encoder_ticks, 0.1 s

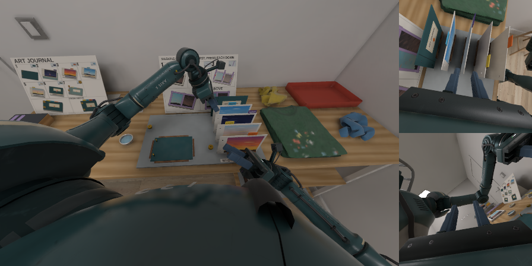R joints 23 32 -57 99 -13 58 92, 324 25 208, -15 85 51, 79 41 -45, 36. L joints 54 34 -41 94 -108 89 -23, 534 133 187, 20 -46 -87, -91 -41 1, 28. Torso joints 393. Base. Head 22 50. Camera 101 29 537, 60 24 -77, 38 -93 0
2305,2415,1396,3177,1901,2703,3100,36,2663,2435,1586,3123,824,3058,1790,28,393,0,0,2048,2299,2616

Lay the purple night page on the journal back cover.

2245,2374,1370,3193,1951,2608,3140,36,2663,2435,1586,3123,824,3058,1790,28,393,0,0,2048,2298,2616
